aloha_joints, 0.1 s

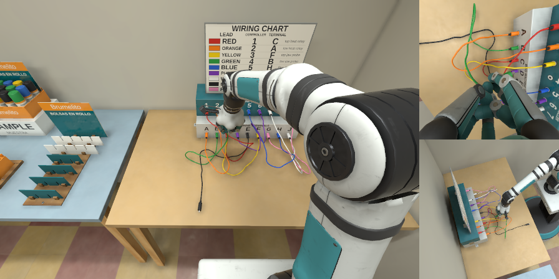R joints -13 10 105 -1 51 76, 588 119 1030, 22 4 -97, 45 -89 7, 17, tips 0 25 104, 12 -6 149, 6 11 149, 4 -10 124, 23 10 79. Torso joints 608. Base. Head 0 45. Camera 23 188 1557, 71 0 -71, 0 -100 0
[-0.225, 0.179, 1.840, -0.014, 0.892, 1.324, 0.11, 0.000, 0.025, 0.104, 0.012, -0.006, 0.149, 0.006, 0.011, 0.149, 0.004, -0.010, 0.124, 0.023, 0.010, 0.079, 0.608, 0.000, 0.000, 0.000, 0.001, 0.785]

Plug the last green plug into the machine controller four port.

[-0.196, 0.215, 1.814, -0.018, 0.879, 1.329, 0.14, 0.000, 0.028, 0.099, 0.006, 0.003, 0.145, 0.008, 0.002, 0.146, 0.012, -0.017, 0.113, 0.021, 0.007, 0.092, 0.608, 0.000, 0.000, 0.000, 0.001, 0.785]
